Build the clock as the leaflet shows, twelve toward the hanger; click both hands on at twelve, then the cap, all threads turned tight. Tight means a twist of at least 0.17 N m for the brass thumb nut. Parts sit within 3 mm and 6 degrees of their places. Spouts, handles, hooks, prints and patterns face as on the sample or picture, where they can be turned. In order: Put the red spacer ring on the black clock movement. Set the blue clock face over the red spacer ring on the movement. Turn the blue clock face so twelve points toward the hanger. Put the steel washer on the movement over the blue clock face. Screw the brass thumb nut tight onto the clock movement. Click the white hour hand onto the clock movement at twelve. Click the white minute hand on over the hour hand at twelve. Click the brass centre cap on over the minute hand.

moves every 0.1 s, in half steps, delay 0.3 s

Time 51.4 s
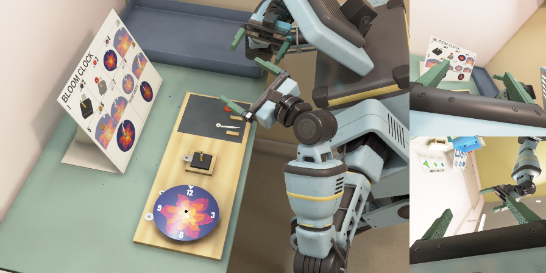C548 R537701504458506410591502458110e554763595 L525689466433507574566460564110e569747380

hold
B500501500
B500505500
B500509499
B500514499
B499519499
B499523498
B499526498
B500529498
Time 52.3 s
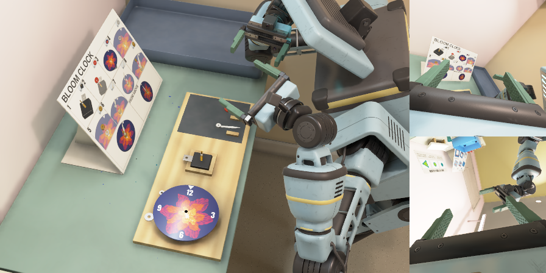C548 R537701501458506410591502458110e553763592 L524689463433507574566460564110e568747377

B500532498
B499534498
B499535497
B499536497
B499537497
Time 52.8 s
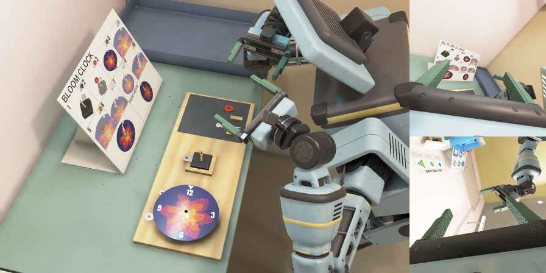C548 R534701487457506410590502457110e551763578 L521689449433507574566460563110e565747362

B499536498
B500535498
B500534498
B499532497
B499530497
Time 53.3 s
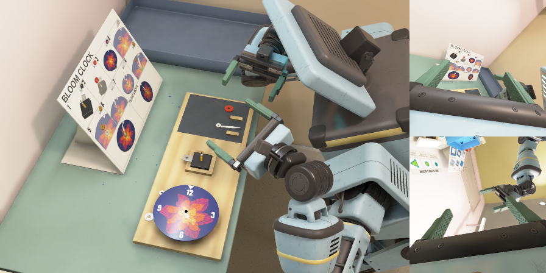C548 R530701468456506410590502456110e548763559 L517689430434507575567460563110e560747343

B499527498
B500523499
B500519499
B500515499
B500511499
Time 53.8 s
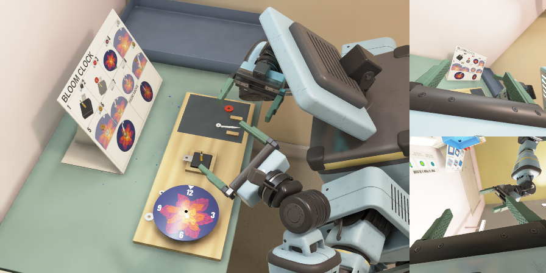C548 R527701453455506411589502455110e546763543 L513689415435507575568460562110e555747327

B500506499
hold
hold
hold
hold
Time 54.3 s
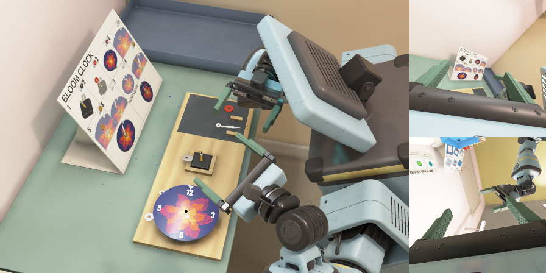C548 R525701444455506411589502455110e544763536 L511689407435507576568460562110e553747320

hold
R500498500 L500498500
R502488500e502486500 L502488500e507486497
R502472500e504472503 L504472499e511470494
R502460498500500502500e506458503 L504460499500500502500e516456493
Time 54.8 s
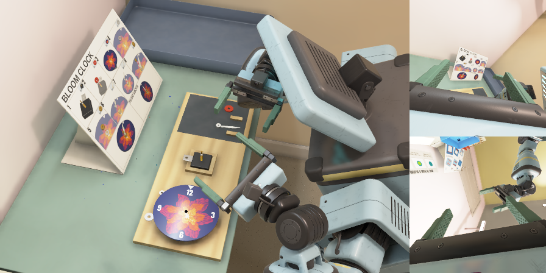C548 R525701445455506411589502455110e544763536 L511689407435507576568460562110e553747320

R502450498e506448503 L502450500e520442489
R502444500e506442503 L502444500e520434489
R502448500e508446503 L502446500e516440493
R502456500502500502500e509452504 L502454498502500500500e511454496
R502462500e511460504 L500462498e508464499
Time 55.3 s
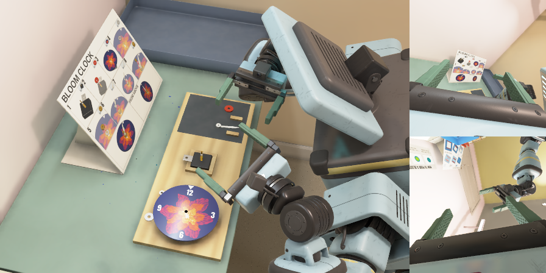C548 R526692445455506411589503455110e545754536 L512680407435506576568461562110e557737318

R500464500500500500500e513460504 L500464500500500502500e508462499
R500462498e515460505 L502462500e508458499
R502460500e517458505 L502460500e510458500
R502462500e521458506 L500462500e510460500
R498464500e523458506 L498462500e512456500
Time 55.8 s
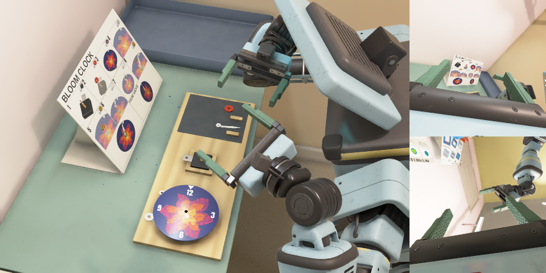C548 R526679445455506411589504455110e548741537 L512667407435506576569461561110e560723317

R496468501e527462507 L496468501500500498500e512460500
R493482503498500498500e535474508 L492484501e509474504
R491498503499500496500e525490507 L489500502499500496500e508488503
hold
R496506499
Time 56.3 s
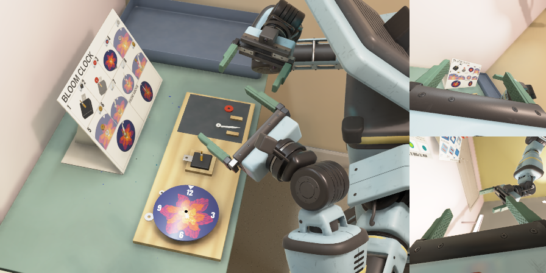C548 R526669445455506411589504455110e554729539 L512657407435506576569461561110e563712317

hold
hold
L502498500 E499500
E486498
E460495
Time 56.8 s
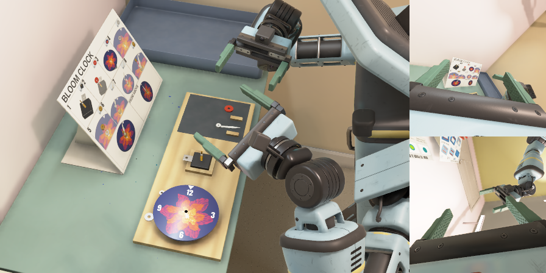C548 R525669445455506411589502455110e557728540 L511657407435507576568460562110e564710317

E432492
R502498500 E417491
E423491
E449494
hold
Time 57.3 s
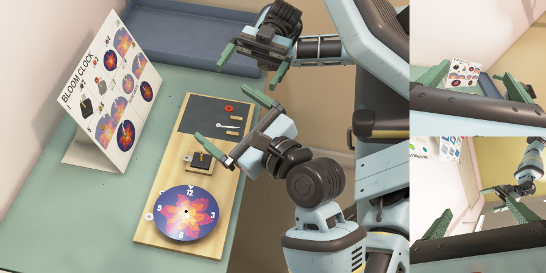C548 R525669445455506411589502455110e557728540 L511657407435507576568460562110e564710317

hold
hold
hold
hold
hold
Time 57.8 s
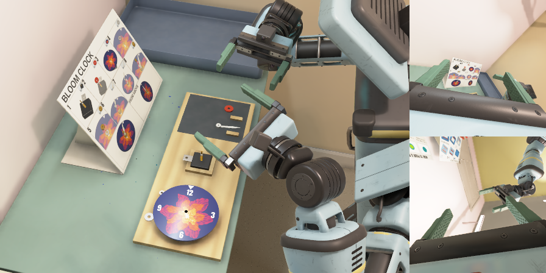C548 R525669445455506411589502455110e557728540 L511657407435507576568460562110e564710317

R501520520504500493460 L481514517506502509460
R500546543508498484460 L461532534512504518460
R499568566511500477460 L443552555518506523460
R502578578514500474460 L439562564522508526460
R502584580514502474467 L446574566529510518460
R502584580515504476500 L453582562533514509460
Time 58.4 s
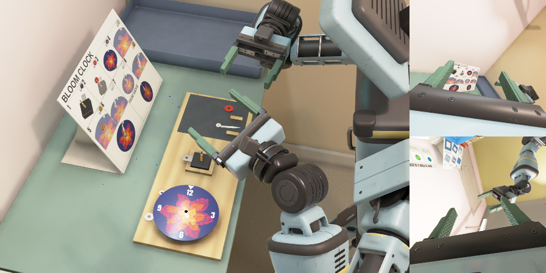C548 R525676451456514411589496455083e559730544 L505662412437497577573463558086e561717320

R504584579517506477500 L461590554536518494469
R505582581517510477500 L470594546538522479500e524560533
R503582582516514480500 L480584538536524471500
R500584580514516482500 L486572526531522466500
R500584580512520483500 L492570520527522459500
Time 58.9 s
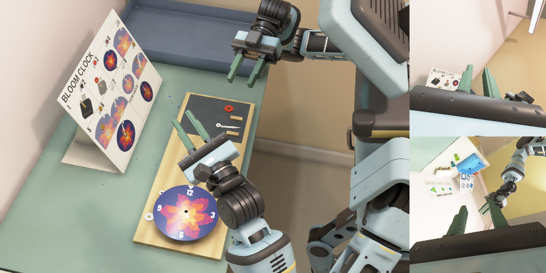C548 R525698473458536417585483450043e574737562 L492684429448469580581453534019e558748338

R500584580512524483500 L496574519526522455500
R500584580513526487500 L503580520525522451500
R500584580514526489500 L508586519523520447500
R502584580514526489500 L514594517518516446500
R502584580512528489500 L520600516516510445500
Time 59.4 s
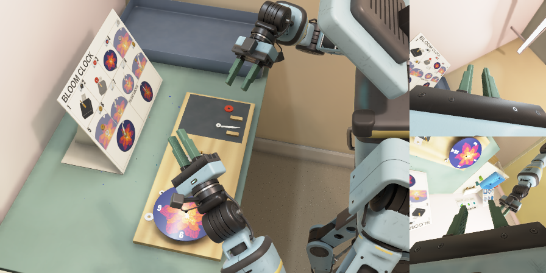C548 R525722496451553431570477432043e593741575 L489705436452464580560420500019e565758344

R502582578512528491500 L525596517511504450500
R502580578513524493500 L528590514505498460500e481424428
R500582578513524495500 L529586510499492467500e471418437
R500584580514524497500 L528588504493486471500e477442462
R503586582514524497500 L533596502490480474500e490474484
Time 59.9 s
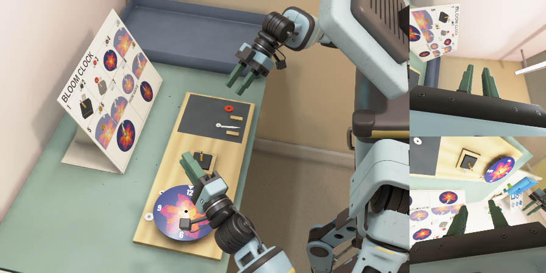C548 R526745518441565451548480415043e615742584 L495730441446477581515403482019e573759340

R502584580514522497500 L541604501486476475500e501500498
R500582580516522498500 L549604497483470479500e513522511
R500584580516522498500 L552602492481464482500e526540523
R501582576515520501500 L556598485478460487500e540554532
R501578567513518501500 L559596480477460489500e552562537
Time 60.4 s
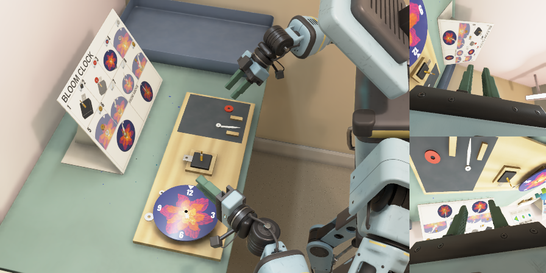C548 R526768540435572474528490404043e630740586 L504757442429500570491401491019e569747331

R501562541506512501500 L555588479480462492500e555560541
R499540515 L544576479483466496500
R499520502 L520556489489478496500
R500508498 L498540499
R500502498502500500500 L490520500498498500500
